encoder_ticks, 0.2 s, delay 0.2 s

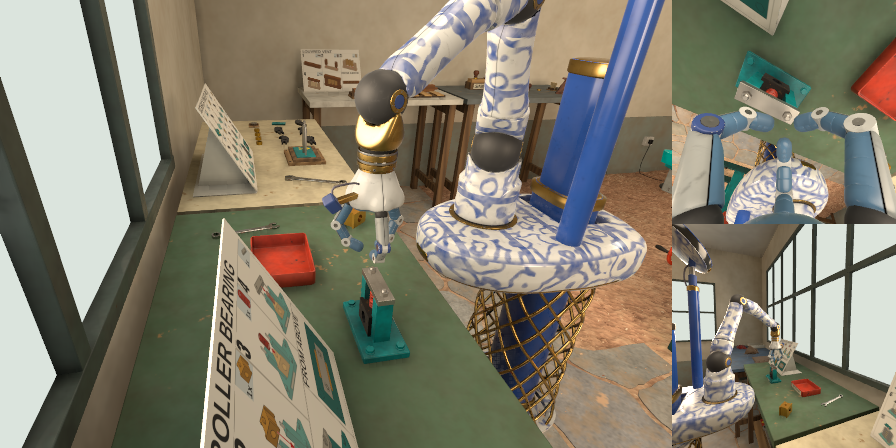R joints -52 21 -24 103 10 58 116, 427 243 151, 0 0 -100, -2 -100 0, 25, tips 0 -21 132, 18 10 132, -17 10 132. Torso joints 532. Base. Camera 624 802 508, -21 -86 -46, -97 22 2
1452,2289,1779,3219,2164,2708,3368,25,0,-21,132,18,10,132,-17,10,132,532,0,0,2048

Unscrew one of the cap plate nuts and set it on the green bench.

1455,2298,1779,3269,2175,2652,3378,20,0,-19,133,17,9,133,-16,9,133,532,0,0,2048
